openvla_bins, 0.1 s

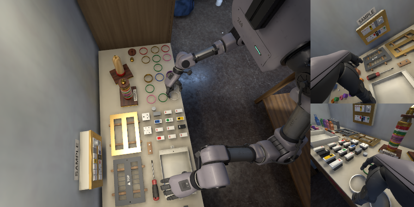R 122 -66 1126, 25 69 68, -89 44 -12, 47, tips 15 4 123, 24 88 124, 5 44 74, -11 40 66, -27 38 59. L 88 317 739, 0 36 93, 95 -28 11, 96, tips 15 12 123, 26 -105 124, 5 -106 125, -16 -106 122, -40 -102 103. Base. Camera 1062, 0 -36 -93

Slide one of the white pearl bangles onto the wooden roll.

128 129 130 128 128 128 125 128 128 128 128 128 128 128 128 128 128 128 128 128 128 128 128 128 128 128 128 128 255 128 128 128 128 128 128 128 128 128 128 128 128 128 128 128 128 128 128
